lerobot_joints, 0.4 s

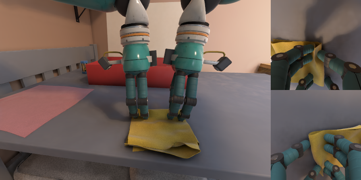R joints 115 49 -95 104 -76 66 74, 444 -46 819, -13 11 -99, -99 -1 13, 26, tips 0 -20 144, 12 23 147, -12 23 147. L joints 107 48 -84 105 -83 74 78, 432 33 816, -12 -11 -99, 99 -2 -12, 7, tips 0 11 143, 12 -11 145, -12 -14 146. Torso joints 402. Base. Head 8 22. Camera 189 13 967, 92 13 -37, 14 -99 0
{"right_j1.pos": 115.4, "right_j2.pos": 49.5, "right_j3.pos": -94.8, "right_j4.pos": 103.7, "right_j5.pos": -76.5, "right_j6.pos": 66.4, "right_j7.pos": 74.0, "right_grip.pos": 21, "right_thumb_x.pos": 0.0, "right_thumb_y.pos": -20.1, "right_thumb_z.pos": 144.3, "right_index_x.pos": 11.5, "right_index_y.pos": 23.2, "right_index_z.pos": 146.6, "right_middle_x.pos": -11.5, "right_middle_y.pos": 23.2, "right_middle_z.pos": 147.1, "left_j1.pos": 107.0, "left_j2.pos": 47.8, "left_j3.pos": -83.5, "left_j4.pos": 105.2, "left_j5.pos": -83.5, "left_j6.pos": 74.3, "left_j7.pos": 78.4, "left_grip.pos": 5, "left_thumb_x.pos": 0.0, "left_thumb_y.pos": 11.3, "left_thumb_z.pos": 143.2, "left_index_x.pos": 11.5, "left_index_y.pos": -11.4, "left_index_z.pos": 144.6, "left_middle_x.pos": -11.5, "left_middle_y.pos": -13.6, "left_middle_z.pos": 146.4, "t1.pos": 401.9, "forward.pos": 0.0, "left.pos": 0.0, "turn_left.pos": 0.0, "pan.pos": 7.9, "tilt.pos": 22.0}

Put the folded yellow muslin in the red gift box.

{"right_j1.pos": 115.2, "right_j2.pos": 49.4, "right_j3.pos": -94.8, "right_j4.pos": 103.2, "right_j5.pos": -76.4, "right_j6.pos": 66.5, "right_j7.pos": 73.5, "right_grip.pos": 14, "right_thumb_x.pos": 0.0, "right_thumb_y.pos": -16.8, "right_thumb_z.pos": 144.4, "right_index_x.pos": 11.5, "right_index_y.pos": 18.0, "right_index_z.pos": 145.6, "right_middle_x.pos": -11.5, "right_middle_y.pos": 16.7, "right_middle_z.pos": 146.0, "left_j1.pos": 106.9, "left_j2.pos": 47.8, "left_j3.pos": -83.6, "left_j4.pos": 105.3, "left_j5.pos": -83.5, "left_j6.pos": 74.2, "left_j7.pos": 78.4, "left_grip.pos": 21, "left_thumb_x.pos": 0.0, "left_thumb_y.pos": 23.0, "left_thumb_z.pos": 146.1, "left_index_x.pos": 11.5, "left_index_y.pos": -21.9, "left_index_z.pos": 147.0, "left_middle_x.pos": -11.5, "left_middle_y.pos": -19.1, "left_middle_z.pos": 146.3, "t1.pos": 401.5, "forward.pos": 0.0, "left.pos": 0.0, "turn_left.pos": 0.0, "pan.pos": 7.9, "tilt.pos": 22.0}
